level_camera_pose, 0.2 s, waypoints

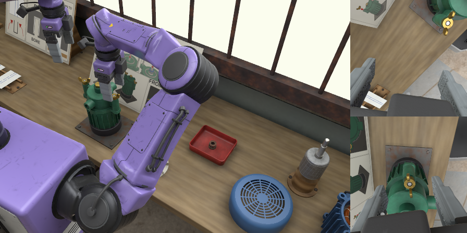R -172 655 737, 0 100 0, -33 0 -94, 66. L -341 606 867, 0 100 0, -11 0 -99, 94. Base. Camera 863, 1 72 69, 100 -2 0
R457664434500600500467500406066 L415652467500600500489500401094 B500500500

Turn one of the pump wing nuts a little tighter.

R465655437500600500467500406094 L415651467500600500489500401094
